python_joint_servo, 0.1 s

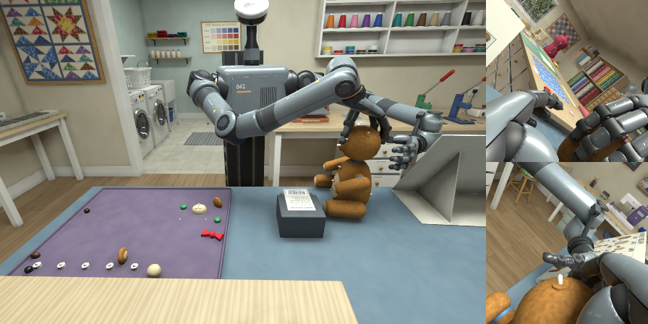R joints 68 0 -28 68 -120 86 151, 490 220 229, 1 2 -100, 6 100 2, 96, tips 16 -14 121, 29 101 124, 6 104 125, -17 95 122. L joints 12 73 -13 88 164 -68 -1, 511 276 208, -34 -94 0, -94 34 0, 96, tips 17 31 112, 31 -123 113, 6 -124 114, -20 -124 110. Torso joints 624. Base. Camera 1067 -293 469, -88 21 -42, 24 97 -2
right.servo_j([1.182, 0.008, -0.485, 1.195, -2.089, 1.503, 2.637])
right.gripper.move(0.096)
right.move_thumb(0.016, -0.014, 0.121)
right.move_index(0.029, 0.101, 0.124)
right.move_middle(0.006, 0.104, 0.125)
right.move_ring(-0.017, 0.095, 0.122)
left.servo_j([0.215, 1.276, -0.218, 1.531, 2.864, -1.183, -0.018])
left.gripper.move(0.096)
left.move_thumb(0.017, 0.031, 0.112)
left.move_index(0.031, -0.123, 0.113)
left.move_middle(0.006, -0.124, 0.114)
left.move_ring(-0.020, -0.124, 0.110)
torso.move(0.624)
base.move(0.000, 0.000, 0.000)

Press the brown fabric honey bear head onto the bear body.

right.servo_j([1.169, 0.007, -0.495, 1.187, -2.095, 1.490, 2.627])
right.gripper.move(0.084)
right.move_thumb(0.017, 0.031, 0.123)
right.move_index(0.026, 0.060, 0.123)
right.move_middle(0.006, 0.077, 0.124)
right.move_ring(-0.018, 0.091, 0.122)
left.servo_j([0.223, 1.270, -0.223, 1.521, 2.860, -1.188, -0.016])
left.move_thumb(0.016, 0.030, 0.112)
left.move_index(0.031, -0.122, 0.113)
left.move_middle(0.006, -0.125, 0.113)
left.move_ring(-0.020, -0.123, 0.110)
